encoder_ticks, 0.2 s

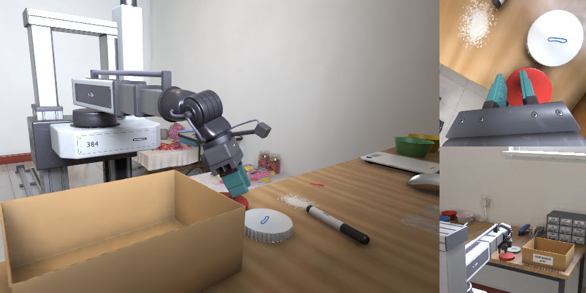R joints -6 77 79 16 -66 145, 671 114 44, 38 29 -88, 61 -79 0, 27. Torso joints 475. Camera 1084 -286 265, -75 62 -23, 63 78 4
1976,77,79,2227,1297,3698,27,475

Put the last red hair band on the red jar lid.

1935,75,77,2260,1366,3712,27,475
